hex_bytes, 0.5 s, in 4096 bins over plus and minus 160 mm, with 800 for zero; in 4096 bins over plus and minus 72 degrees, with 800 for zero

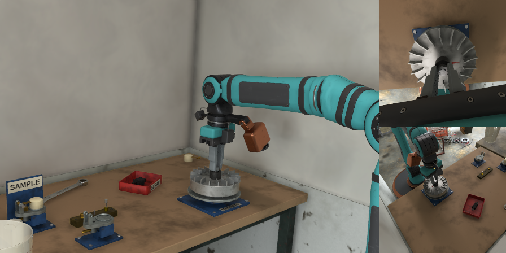R 98 444 1400, 0 100 0, 62 0 78, 18. Camera 559, 1 23 97, 100 -5 0

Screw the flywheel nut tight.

8008038028028007F8BBB
